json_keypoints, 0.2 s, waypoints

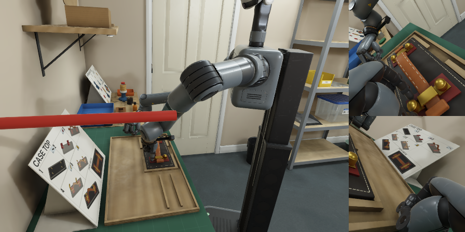R 652 -20 830, 13 40 -91, 29 86 42, 0, tips 35 62 81, 22 21 99, 6 44 75, -13 40 67. L 461 191 867, 1 -3 -100, -38 92 -4, 10, tips 17 -28 124, 25 -64 125, 6 -44 75, -13 -41 67. Base. Camera 216 1037 1440, 16 -91 -38, -98 -19 5
{"right": {"points": [635.5, -68.0, 939.3, 648.6, -28.8, 826.2, 654.5, -11.6, 834.6], "thumb": [35.5, 61.7, 81.5], "index": [21.7, 20.8, 99.1], "middle": [5.6, 43.9, 75.3], "ring": [-13.1, 39.9, 67.1]}, "left": {"points": [459.5, 194.9, 986.5, 455.6, 204.6, 866.0, 466.9, 177.1, 867.1], "thumb": [16.8, -27.7, 123.7], "index": [25.1, -64.2, 125.1], "middle": [5.6, -43.5, 74.8], "ring": [-13.1, -40.6, 66.7]}, "base": [0.0, 0.0, 0.000]}

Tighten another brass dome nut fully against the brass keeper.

{"right": {"points": [634.2, -67.1, 935.7, 647.0, -28.6, 822.3, 653.3, -10.1, 831.3], "thumb": [28.4, 43.9, 87.4], "index": [26.7, 79.8, 122.1], "middle": [5.6, 43.9, 75.2], "ring": [-13.0, 39.7, 67.7]}, "left": {"points": [459.9, 195.3, 993.3, 456.1, 204.8, 872.9, 467.3, 177.7, 873.9], "thumb": [16.8, -28.0, 123.6], "index": [25.0, -64.6, 124.9], "middle": [5.6, -43.6, 74.2], "ring": [-13.2, -40.6, 66.8]}}
